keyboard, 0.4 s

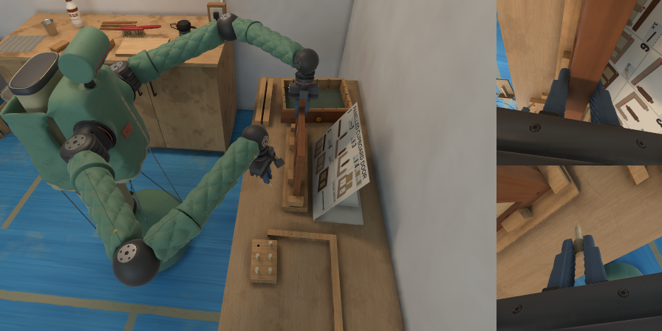R 43 918 748, 21 98 -1, -46 9 -89, 12. L 184 825 995, -3 96 -26, 99 0 -11, 24. Base. Camera 1096, -2 75 66, 100 3 0

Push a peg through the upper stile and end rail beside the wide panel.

R> d21 r23 w109 k7 q5 l18 x12 L> x24
